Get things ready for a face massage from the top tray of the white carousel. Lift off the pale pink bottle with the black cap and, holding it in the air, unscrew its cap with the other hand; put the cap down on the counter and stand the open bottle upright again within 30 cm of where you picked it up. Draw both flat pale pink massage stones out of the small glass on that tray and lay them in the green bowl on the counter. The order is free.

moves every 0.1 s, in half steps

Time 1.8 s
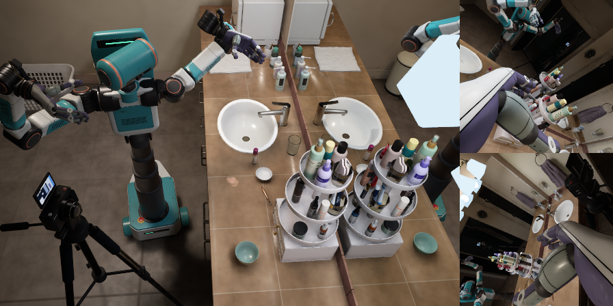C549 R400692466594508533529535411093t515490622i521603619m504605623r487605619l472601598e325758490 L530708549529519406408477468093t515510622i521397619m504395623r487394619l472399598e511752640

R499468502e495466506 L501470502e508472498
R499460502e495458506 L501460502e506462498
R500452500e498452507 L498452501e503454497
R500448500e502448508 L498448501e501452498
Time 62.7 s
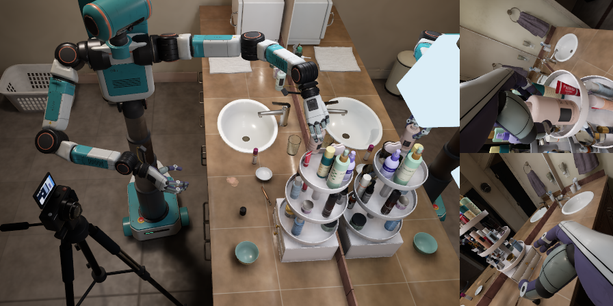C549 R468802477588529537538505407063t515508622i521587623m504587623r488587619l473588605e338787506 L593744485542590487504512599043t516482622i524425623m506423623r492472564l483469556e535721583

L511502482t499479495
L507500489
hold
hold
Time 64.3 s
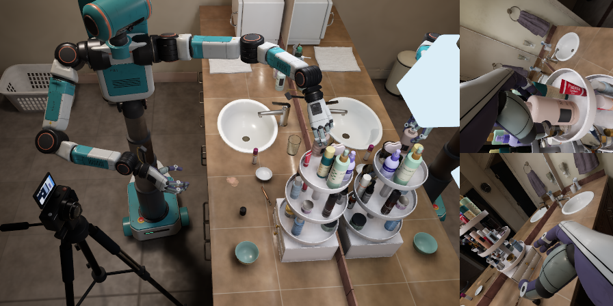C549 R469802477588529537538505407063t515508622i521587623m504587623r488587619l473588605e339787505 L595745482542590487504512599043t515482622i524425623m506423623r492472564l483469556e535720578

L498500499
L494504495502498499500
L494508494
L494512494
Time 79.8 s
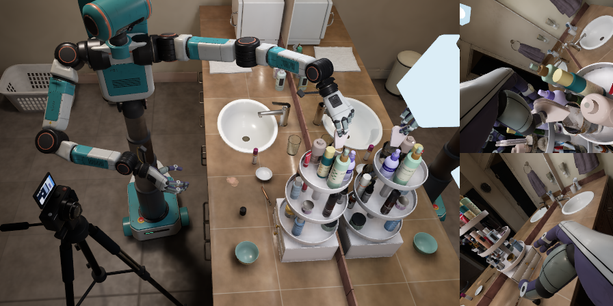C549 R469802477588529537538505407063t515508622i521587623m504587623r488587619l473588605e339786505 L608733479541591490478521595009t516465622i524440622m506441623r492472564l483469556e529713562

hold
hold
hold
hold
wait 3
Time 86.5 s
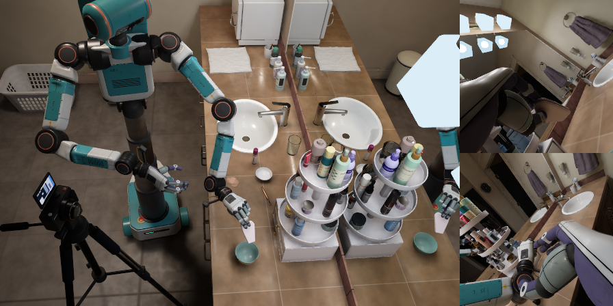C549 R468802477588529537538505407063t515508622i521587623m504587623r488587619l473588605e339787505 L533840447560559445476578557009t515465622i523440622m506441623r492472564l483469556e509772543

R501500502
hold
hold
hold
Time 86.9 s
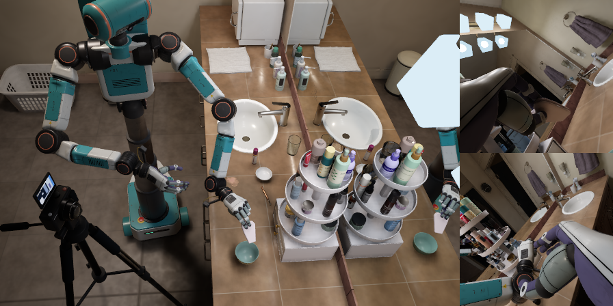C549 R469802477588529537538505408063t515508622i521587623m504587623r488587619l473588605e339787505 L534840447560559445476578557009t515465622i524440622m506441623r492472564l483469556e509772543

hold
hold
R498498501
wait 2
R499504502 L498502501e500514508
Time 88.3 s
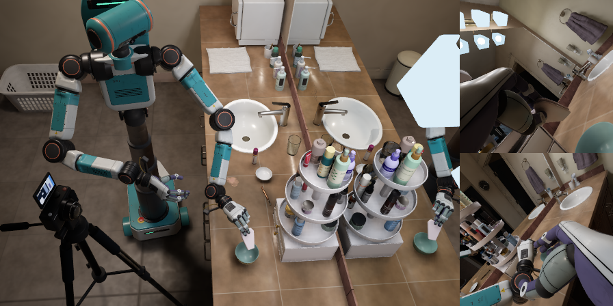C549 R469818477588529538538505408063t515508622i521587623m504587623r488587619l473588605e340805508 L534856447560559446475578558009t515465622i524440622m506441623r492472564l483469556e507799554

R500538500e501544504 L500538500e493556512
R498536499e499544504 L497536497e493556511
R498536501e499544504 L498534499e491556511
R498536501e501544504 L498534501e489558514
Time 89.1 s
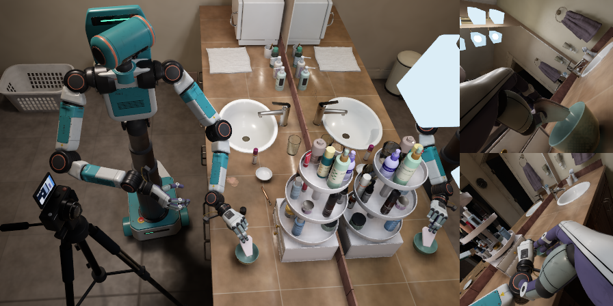C549 R469832477588529537538505407063t515508622i521587623m504587623r488587619l473588605e340823510 L533870447560559446476578558009t515465622i524440622m506441623r492472564l483469556e503822560

hold
R498502501 L498502501
hold
hold
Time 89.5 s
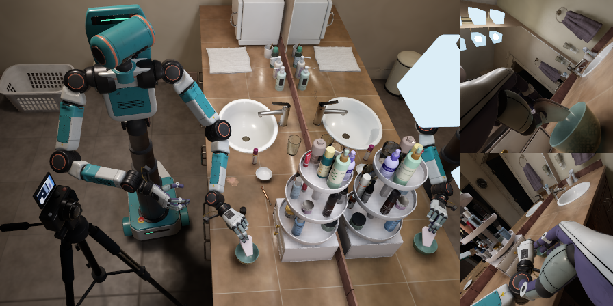C549 R469832477588529537538505407063t515508622i521587623m504587623r488587619l473588605e340823510 L533870447560559445476578558009t515465622i524440622m506441623r492472564l483469556e503822560

hold
Li499505499
hold
hold
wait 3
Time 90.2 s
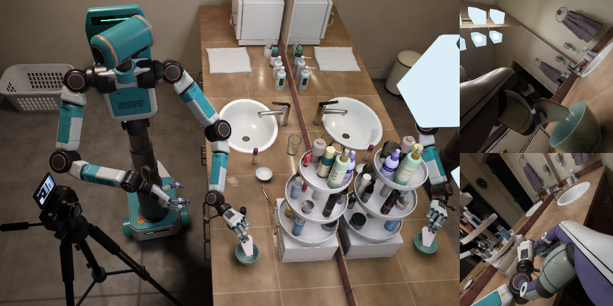C549 R469832477588529537538505407063t515508622i521587623m504587623r488587619l473588605e340823510 L534870447560559445476578558009t515465622i524440622m506441623r492472564l483469556e503822560

hold
L498502501502500499500m500509495
L499510496504500501500
L500520492509500503500
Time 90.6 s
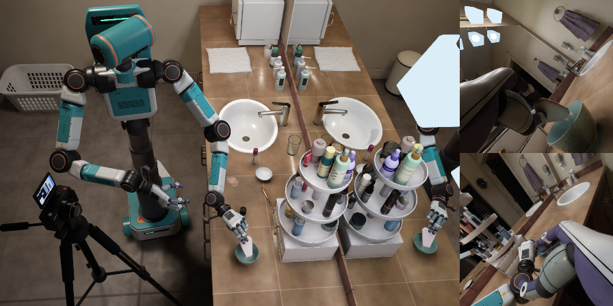C549 R469832477588529537538505407063t515508622i521587623m504587623r488587619l473588605e340823510 L533872446559561447475576560009t515465622i524440622m506441623r492472564l483469556e502822559

L500524492512498505500
L498522492509498503500
L498520494505500503500
L499516496
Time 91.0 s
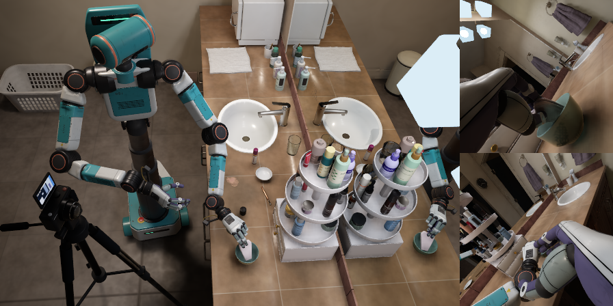C549 R469832477588529537538505407063t515508622i521587623m504587623r488587619l473588605e340823510 L533877445558566451473572564009t515465622i524440622m506441622r492472564l483469556e499823556

L499508496t501487495i499504499m499507497
L501500496t500495499i500501500m500502499r500500499
L501496496t500501500i500499500m500499500r500499500
L501494498r499500500
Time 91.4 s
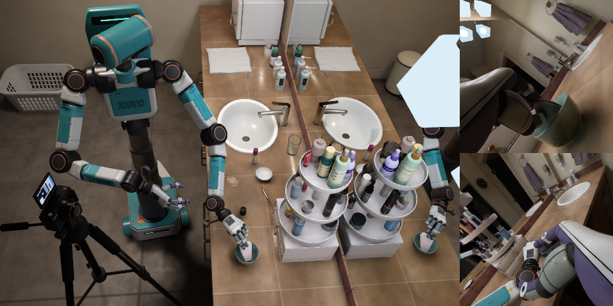C549 R469832477588529537538505407063t515508622i521587623m504587623r488587619l473588605e340823510 L534878444558565451473572564013t515467622i524439623m506439623r493471564l483469556e498823554

L499494498t500500499i500499500r500500499
Lt500499499i500499500m500499499r500500499
L500496500t500501499i500497500m500497499
L500498500t500505499i500493500m500493500r500500503l500501503
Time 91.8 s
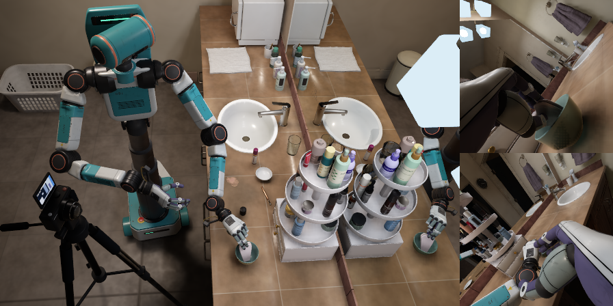C549 R469832477588529537538505407063t515508622i521587623m504587623r488587619l473588605e340823510 L534877443558565451473572564017t515469622i524437623m506437622r493471564l483469556e498823554

Lt500506499i500494500r499499506l499500508
Lt500505500l500500506
Lr499498506l500498509
Lr499498505
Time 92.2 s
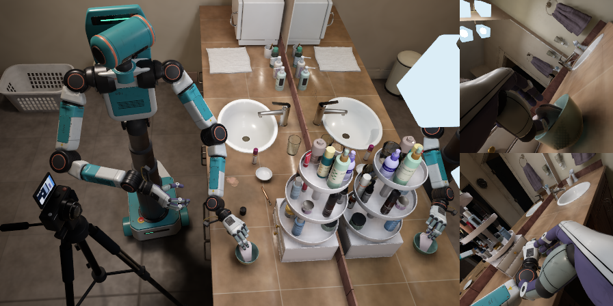C549 R469832477588529537538505407063t515508622i521587623m504587623r488587619l473588605e340823510 L534877443558565451473572564029t515476622i524432623m506432623r492470573l482469565e498823554

Lt500499500r500499503l500499505
Lt500498500r500500502l500499504
L499498502t500497500r500500502
L498498507t500497500r500500502
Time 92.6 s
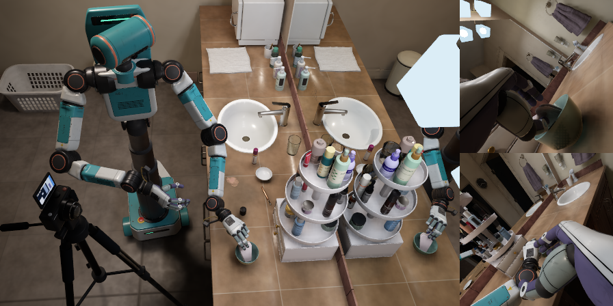C549 R469832477588529537538505407063t515508622i521587623m504587623r488587619l473588605e340823510 L534877443558565451473572564028t515475622i524432623m506432623r491469577l482468569e498823554

L495496512t500497500
L494494516t500497500
L493494519502500499500
L489492520
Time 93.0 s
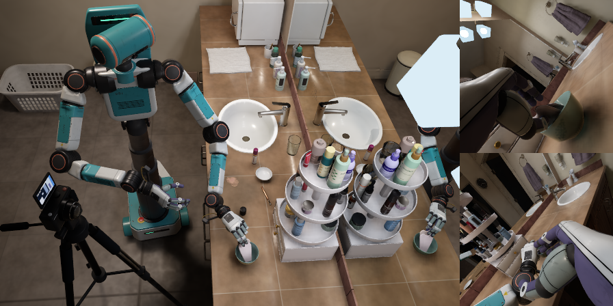C549 R469832477588529537538505407063t515508622i521587623m504587623r488587619l473588605e340823510 L532876447558566452473571565026t515473622i524432623m506432623r492469578l482468570e500823559

L489478520t500498500
L492466523
L494448521499498502500
L499432517497494505500m500501500e537478526
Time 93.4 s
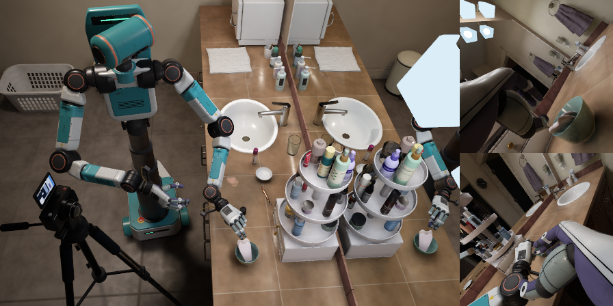C549 R469832477588529537538505407063t515508622i521587623m504587623r488587619l473588605e340823510 L530867452558566452471571564025t515472622i524432623m506432623r492469578l482468570e506822566

L507414508494488508500i500501500
L513404500493484512500t500501500
L521398494493478517500
L528394489489474520500e515476479
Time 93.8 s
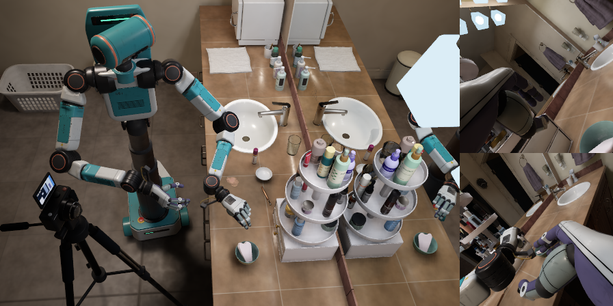C549 R469832477588529537538505407063t515508622i521587623m504587623r488587619l473588605e340823510 L534846452557570456455571554024t515472622i524433623m506433623r492469578l482468570e512817567

L529394487489472520500e510476470
L529394485489472520500e501478462
L529394485487472521500e497478455
L529392487487472521500e495474449
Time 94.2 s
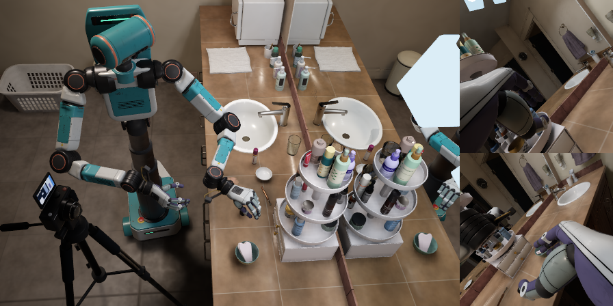C549 R469832477588529537538505407063t515508622i521587623m504587623r488587619l473588605e340823510 L541822449554575462434566536025t515472622i524433623m506433623r492469578l482468570e513812559

L532394488491470519500e491470444
L533396492493470517500e490462438
L535398500498468513500e490456440
L540398509503466510500e490448440
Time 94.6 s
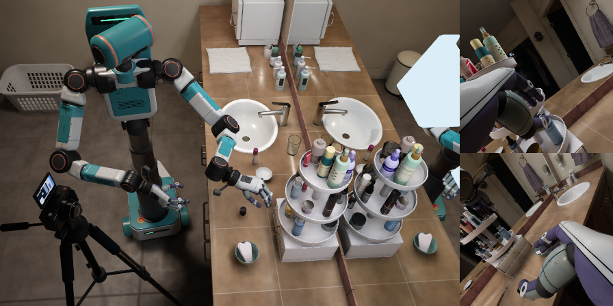C549 R468832477588529537537505407063t515508622i521587623m504587623r488587619l473588605e340823510 L548799448552580471420558516025t515472622i524433623m506433623r492469578l482468570e511803546

L546402513506466506500
L551404518509466502500
L553404522511464501500
L551404522511464501500
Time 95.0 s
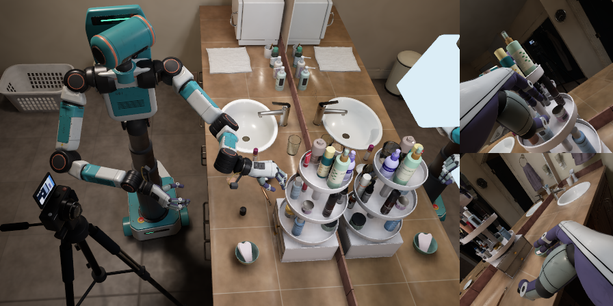C549 R469832477588529537538505407063t515508622i521587623m504587623r488587619l473588605e340823510 L560778453555583492416555497025t515472622i524433623m506433623r492469578l482468570e509789533

L548408521511466501500
L548418519511470501500
L547438517508474500500
L545462518506480500500
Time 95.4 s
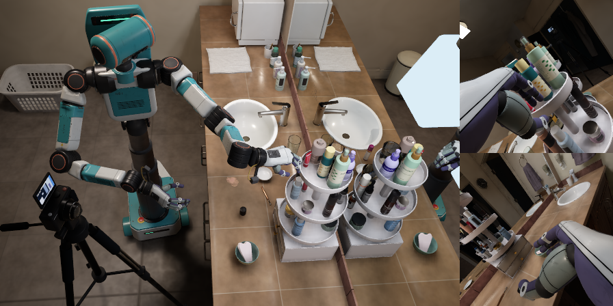C549 R469832477588529537538505407063t515508622i521587623m504587623r488587619l473588605e340823510 L570762458554584510418554482025t515472622i524433623m506433623r492469578l482468570e504769523

L539486513504488501500
L532502509
L523508506499498498500
L514510504
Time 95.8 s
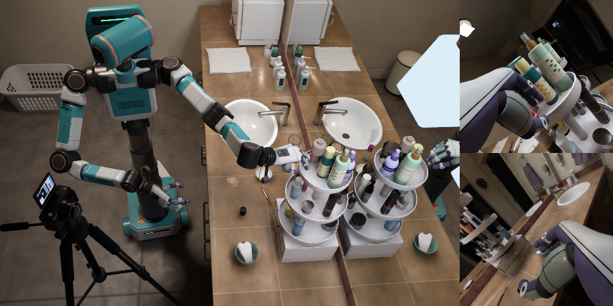C549 R469832477588529537538505407063t515508622i521587623m504587623r488587619l473588605e340823510 L577763460553584514419555479025t515472622i524433623m506433623r492469578l482468570e502763522

hold
L501500502
hold
hold
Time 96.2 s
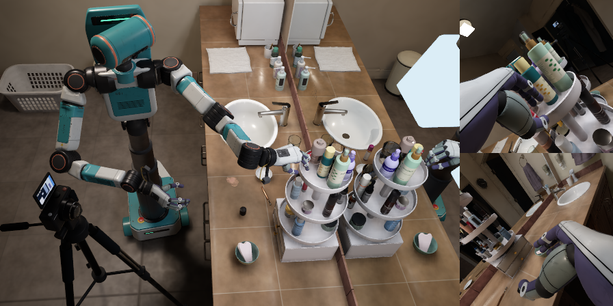C549 R469832477588529537538505407063t515508622i521587623m504587623r488587619l473588605e340823510 L577763460553584513419555480025t515472622i524433623m506433623r492469578l482468570e503763522

L500508500
L502516501
L503522503
L503526503
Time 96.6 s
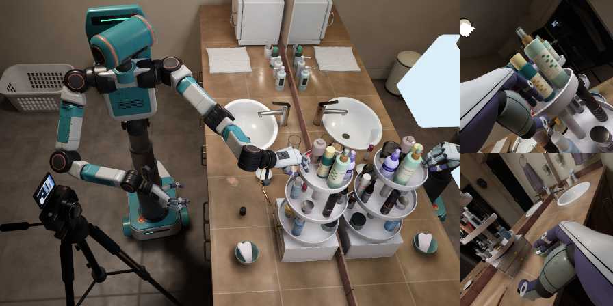C549 R469832477588529537538505407063t515508622i521587623m504587623r488587619l473588605e340823510 L578767460553584513419555480025t515472622i524433623m506433623r492469578l482468570e503766523

L502524501
L500514500
hold
hold
L501500502t500498500m500501500
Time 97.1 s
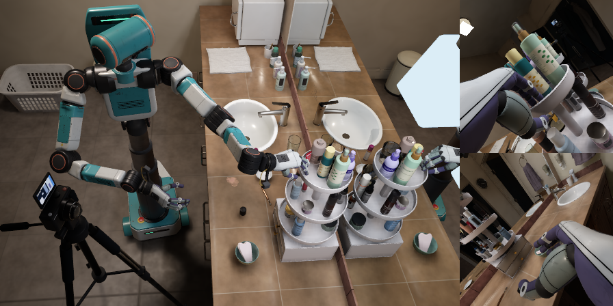C549 R469832477588529537538505407063t515508622i521587623m504587623r488587619l473588605e340823510 L578770460553584513419555480025t515472622i524433623m506433623r492469578l482468570e504768523

Lt500494500i500504500m500504500
Lm500504500
Lt500495500i500504500m500505500
Lt500495499i500504499m500505500
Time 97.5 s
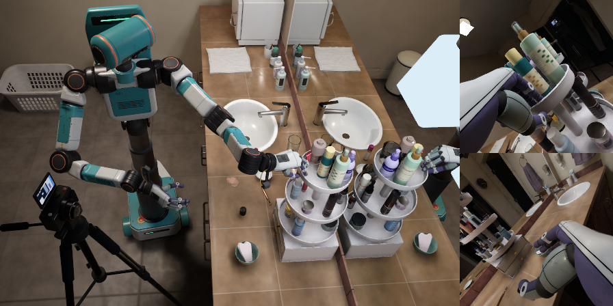C549 R469832477588529537538505407063t515508622i521587623m504587623r488587619l473588605e340823510 L578770460553584513419555480013t515466622i524437623m506438623r492469578l482468570e504768523

Li500504499m500505500
Lt500496500i500499500m500505500
Li500497501m500499500
Lt500497501
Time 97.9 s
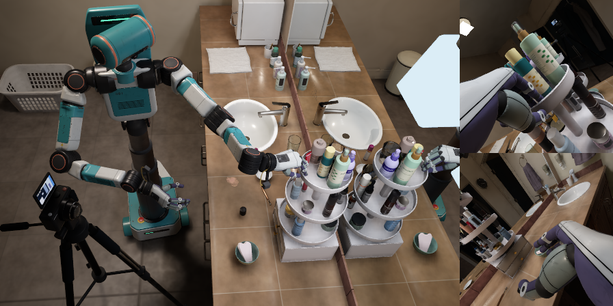C549 R469832477588529537538505407063t515508622i521587623m504587623r488587619l473588605e340823510 L578770460553584513419555480009t516462622i524436623m507440623r492469578l482468570e504768523

Lt500496500
Lt499495500
Lt500498498i499503499m500502499
Lt500493497i499506499m500505499r500501497l501500499
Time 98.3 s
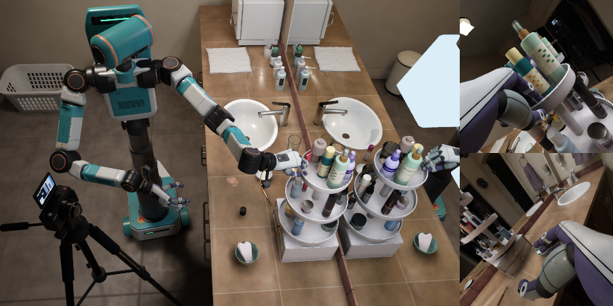C549 R469832477588529537538505408063t515508622i521587623m504587623r488587619l473588605e340823510 L578770461553584513419555479007t515460622i523437623m506440623r492469578l482468570e504768524

Lt501492496m500505498r500501496l501501497
Lt501491496i500504499r500501496l501501496
L496498501500504500500t501490496m499504498r500501496l501501496
L497498505500508500500t501489496i499505499m499505498r500501496l502500496
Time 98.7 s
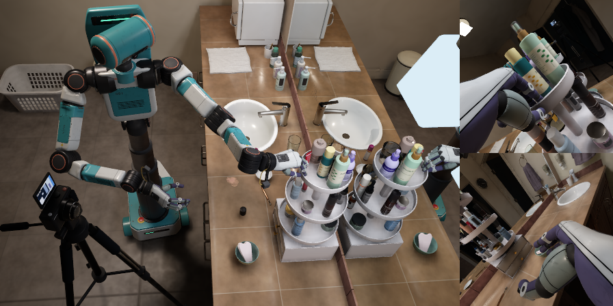C549 R469832477588529537538505407063t515508622i521587623m504587623r488587619l473588605e340823510 L578770460553584512418555481004t515458621i524438623m506441622r492470573l483469565e504769524

L498498513500514500500r500501496l502500496
L496498522500520500500i499506499m500506498r500501496l501500496e546542549
L499498530500526500500r500501496l500501496
L499498532500530500500r500501496l500500497
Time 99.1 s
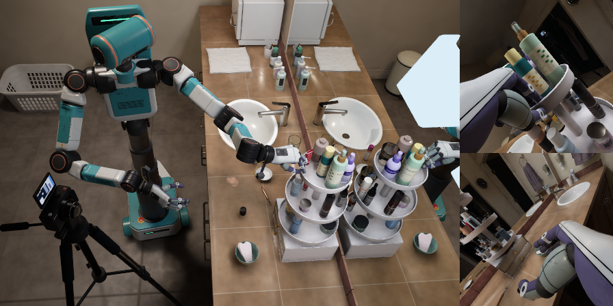C549 R469832477588529537538505407063t515508622i521587623m504587623r488587619l473588605e340823510 L578770465555584503416555495003t515459622i523439623m507442623r492471569l483470560e513778534

L500498534500534500500r500501496l500500498
L502500535500536500500
L504500534500536500500r500500497l500499499
L508498533500534500500
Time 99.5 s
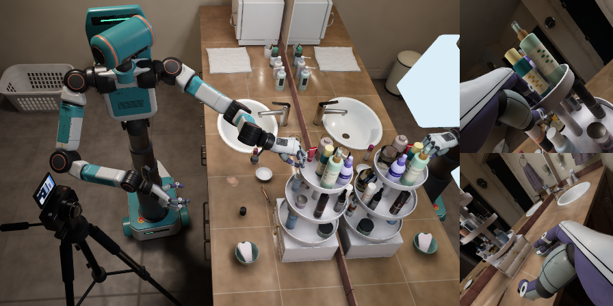C549 R469832477588529537538505407063t515508622i521587623m504587623r488587619l473588605e340823510 L578770472554584488418555518003t515459622i523439623m507442623r492472566l483469557e523785551

L510498533500534500500
L512500532500536500500r500499498l501500500e534498586
L514500533500536500500
L516500533501536502500
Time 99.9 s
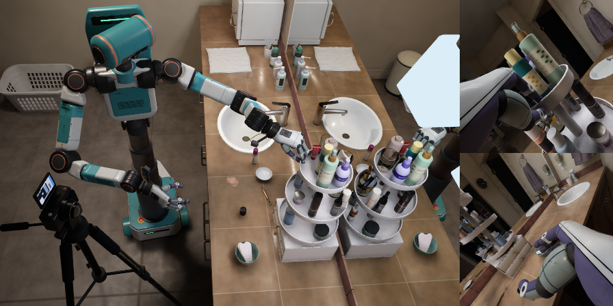C549 R468832477588529537538505407063t515508622i521587623m504587623r488587619l473588605e340823510 L580770478548584474427555540003t515459622i523439623m507442623r492471565l483469557e530786570

R501498502 L518500530501536502500
L518500526500536500500
L523500527500534500500
L525500528498534501500
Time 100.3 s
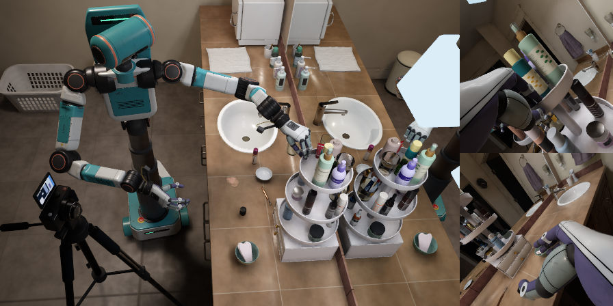C549 R469832477588529537538505407063t515508622i521587623m504587623r488587619l473588605e340822510 L584770483539584463440554559003t515458622i523439623m507442623r492471565l483469557e534780587

L526500525498536501500
L525500522500536500500e507446552
L527500519500534500500
L528500517501534502500
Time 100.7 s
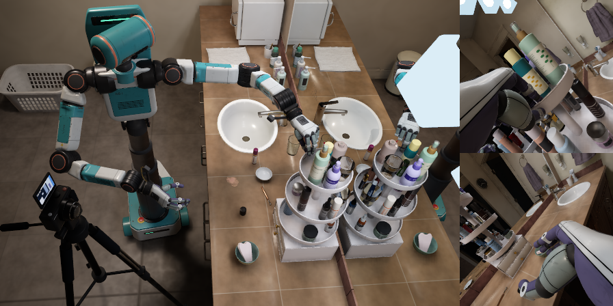C549 R469832477588529537538505407063t515508622i521587623m504587623r488587619l473588605e340823510 L590770488528584453458554573003t515458622i523439623m507442623r492471565l483469557e536769599

L532498515501534502500
L534498515498536501500
L531498512498536499500
L528498508499534498500
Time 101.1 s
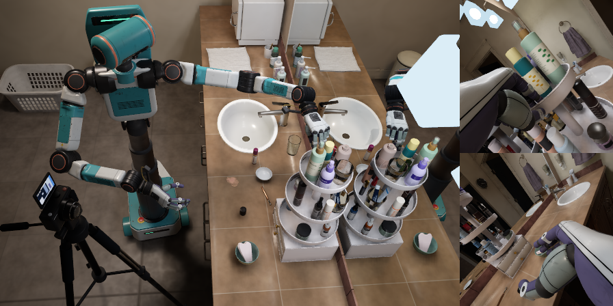C549 R469832477588529537538505407063t515508622i521587623m504587623r488587619l473588605e340823510 L597770490514584447478555581003t515458622i523439622m507441623r492471565l483469557e536773592

L520498504499528498500
L516498504499522498500
L511498503502516499500
L509498502502510499500
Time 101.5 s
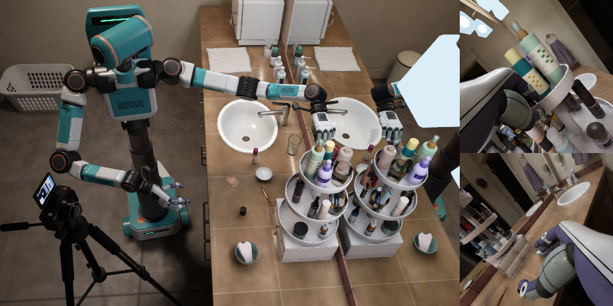C549 R469832477588529537538505408063t515508622i521587623m504587623r488587619l473588605e340823510 L600770491505584446492554584003t515459622i523439623m507442623r492471565l483469557e535772579

L503498503499504498500
L501498502t500491496r499500498
hold
L500498500500500500500
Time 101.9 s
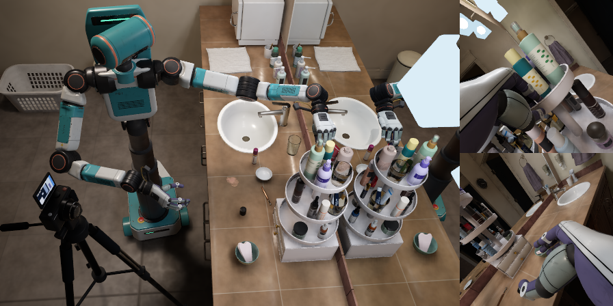C549 R469832477588529537538505407063t515508622i521587623m504587623r488587619l473588605e340823510 L600770491505584446493554584003t515459622i523439623m507442623r492471564l483469556e535771577

hold
hold
Lt500492497i500503499m500503498r500500499
R501500502 Lt500497499i500501500m500501500
L499498504t500501500i500499500m500499500r499500500l501500500
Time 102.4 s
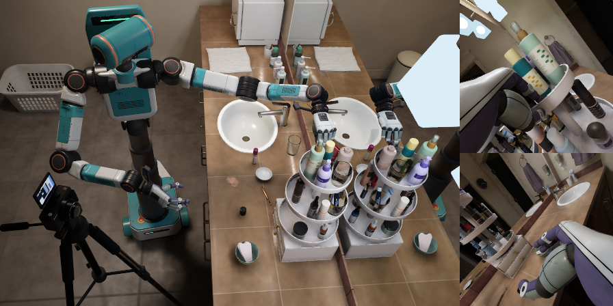C549 R469832477588529537538505407063t515508622i521587623m504587623r488587619l473588605e340823510 L600770491505584446493554584004t515459622i524439623m507442623r492471564l483469556e535771577

Lr499500500l499500500
Lt500501500i500499500m500499500r500500499l500500501
L500500500t500501500i500499500m500499500r500500499l501500500
R500500500 Lt500503500i500497500m500497500l501500500
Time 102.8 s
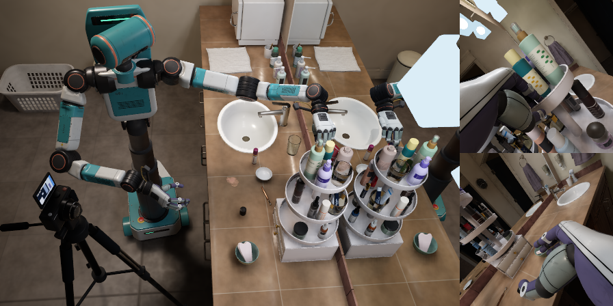C549 R468832477588529537537505407063t515508622i521587623m504587623r488587619l473588605e340823510 L600770491505584446493554584007t515461622i524438623m507440623r492471564l483469556e535771577

R500498500 L501498502t500509500i500494500m500494500r500500503l500500502
Lt500511500i500496500m500496500r500501505l500500508
Lt500506500i500499500r500498509l500499510
Li500501500l500500505
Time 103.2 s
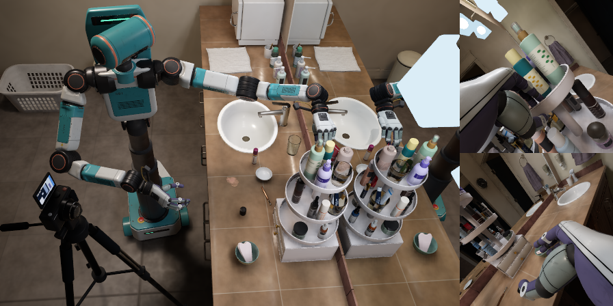C549 R469832477588529537538505408063t515508622i521587623m504587623r488587619l473588605e340823510 L600770491505584446493554584021t515471622i524433623m507435623r492472571l483469563e535771577

L498496501i500502500r500499504l500500505
L498490501r500499503l500500505
L499480502r500499503
L498472507
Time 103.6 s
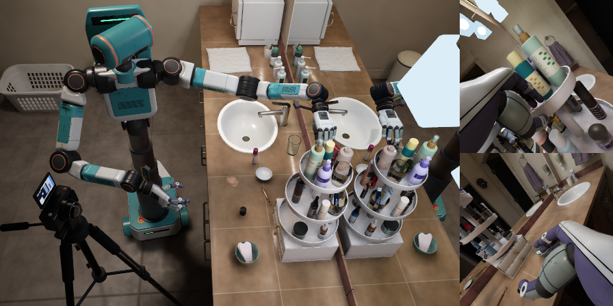C549 R469832477588529537538505407063t515508622i521587623m504587623r488587619l473588605e340823510 L600768491505584446493555583020t515470622i524435623m507435623r492469577l482469568e535770576

R500500500 L493464519500498500500r499499501l500499502
L488460529500494500500t500501500i500498500m500498500
L485466534498492501500t500505500i500495500m500494500e510494560
L484478530498494501500t500508500i500491500m500491500e504490570
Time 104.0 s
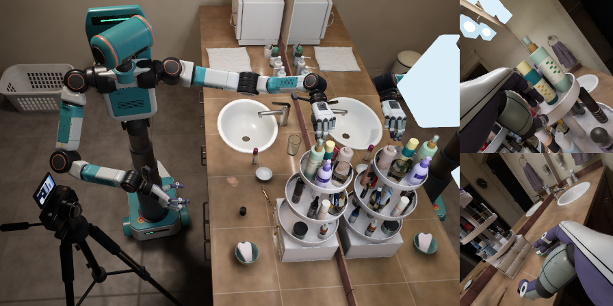C549 R469832477588529537538505407063t515508622i521587623m504587623r488587619l473588605e340823510 L598760497507584446489555583024t515472622i524433623m507433623r491468578l482468570e536769585

L481484529500494500500t500510500i500490500m500490500e500490569
L481484527500492500500t500511500i500489500m500490500e500486563
Re500500500 L481484520498494501500t500511500i500489500m500489500e498494549
L480488517498494501500t500509500i500492500e497510530
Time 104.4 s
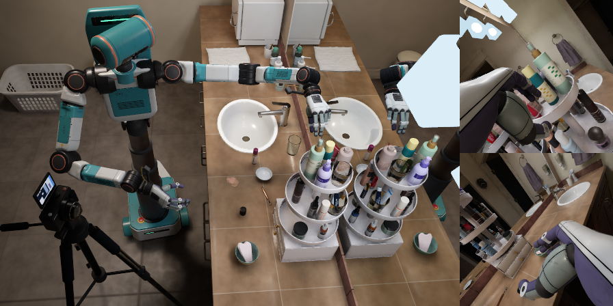C549 R469832477588529537538505407063t515508622i521587623m504587623r488587619l473588605e340823510 L594757502510583446485555582050t515485622i524419623m507420623r491468578l482468570e536766598

L482492518499494498500e496526516
L485496519500494500500e495536506
R499500498 L486494517498494501500e496538499
L485494513500494500500e495534497
